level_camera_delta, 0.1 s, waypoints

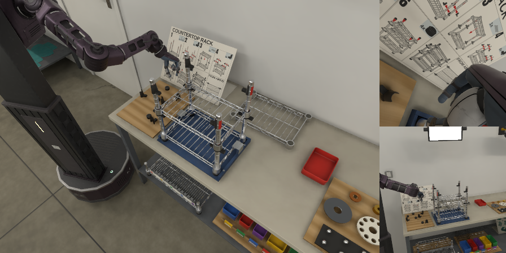R -127 751 973, 4 89 -44, 87 18 45, 14, tips 13 21 104, 13 58 105, 6 37 62, -9 33 56, -18 33 50. Base. Camera 934, -5 76 64, 100 6 0

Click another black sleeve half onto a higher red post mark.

R499545497486502488501t501500500i501500500m500500499r500501499l500500500 B501500500
